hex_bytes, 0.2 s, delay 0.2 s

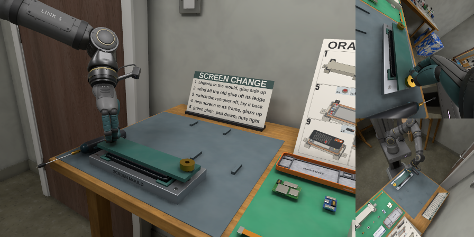R -141 232 511, 0 100 -1, 20 -1 -98, 0, tips 25 49 93, 18 46 103, 6 48 104. Base. Camera 286, 1 34 94, 100 -2 0

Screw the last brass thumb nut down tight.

80E8418097ED802815FFF8028197F98007F27F88017DA7F9800800800
